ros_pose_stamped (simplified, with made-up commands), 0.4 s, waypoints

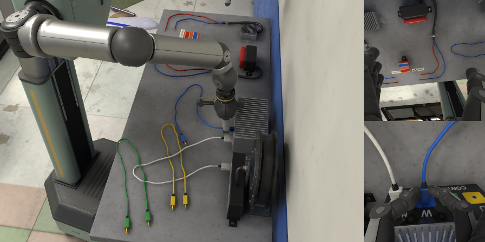R 629 -46 902, 9 9 -99, -26 96 6, 6, tips 0 -12 143, 23 104 128, 0 11 146, -23 104 128. L 520 327 1192, 0 0 -100, 0 -100 0, 126, tips 0 76 145, 23 -74 147, 0 -74 147, -23 -74 147. Base. Camera 797 -948 1899, -23 64 -73, 94 35 1
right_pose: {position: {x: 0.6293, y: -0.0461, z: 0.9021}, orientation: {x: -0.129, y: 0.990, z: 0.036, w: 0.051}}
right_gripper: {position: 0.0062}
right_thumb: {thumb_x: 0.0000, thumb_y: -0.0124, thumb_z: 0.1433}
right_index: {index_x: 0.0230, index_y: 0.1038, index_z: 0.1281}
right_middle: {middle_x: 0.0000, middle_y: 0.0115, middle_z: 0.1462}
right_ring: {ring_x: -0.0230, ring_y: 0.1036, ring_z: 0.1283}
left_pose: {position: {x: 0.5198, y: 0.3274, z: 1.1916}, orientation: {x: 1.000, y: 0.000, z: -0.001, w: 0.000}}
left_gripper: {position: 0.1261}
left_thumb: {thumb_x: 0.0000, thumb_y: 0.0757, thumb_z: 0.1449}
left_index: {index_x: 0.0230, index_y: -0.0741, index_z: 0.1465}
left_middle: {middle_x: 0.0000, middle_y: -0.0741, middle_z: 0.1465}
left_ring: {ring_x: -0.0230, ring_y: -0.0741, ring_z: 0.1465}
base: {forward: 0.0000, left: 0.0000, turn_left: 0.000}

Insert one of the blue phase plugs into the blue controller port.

right_pose: {position: {x: 0.6207, y: -0.0489, z: 0.9121}, orientation: {x: -0.125, y: 0.990, z: 0.036, w: 0.050}}
right_gripper: {position: 0.0090}
right_thumb: {thumb_x: 0.0000, thumb_y: -0.0150, thumb_z: 0.1427}
right_index: {index_x: 0.0230, index_y: 0.1041, index_z: 0.1278}
right_middle: {middle_x: 0.0000, middle_y: 0.0125, middle_z: 0.1456}
right_ring: {ring_x: -0.0230, ring_y: 0.1046, ring_z: 0.1273}
left_pose: {position: {x: 0.5197, y: 0.3272, z: 1.1917}, orientation: {x: 1.000, y: 0.000, z: -0.001, w: 0.001}}
base: {forward: -0.0001, left: 0.0000, turn_left: 0.000}
